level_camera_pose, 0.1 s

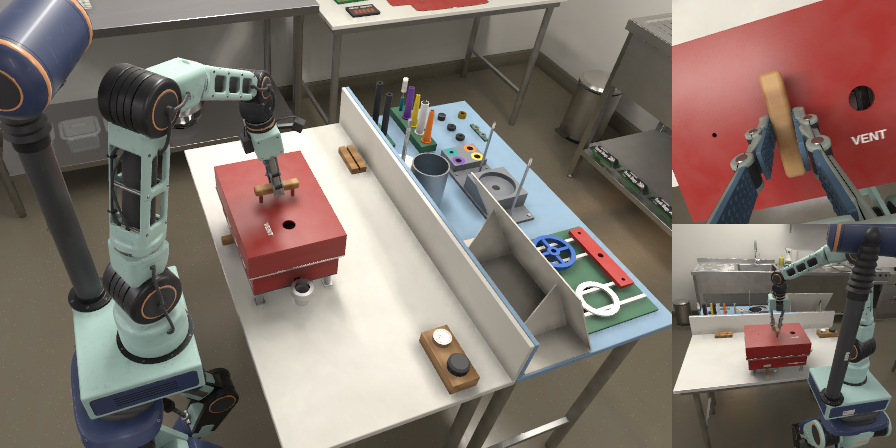R -90 894 1034, 16 98 6, 37 0 -93, 21. Base. Camera 1940, 4 70 71, 100 -6 0
R478724508516598506537500407021 B500500500

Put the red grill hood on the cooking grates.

R477724508516598506537500407040
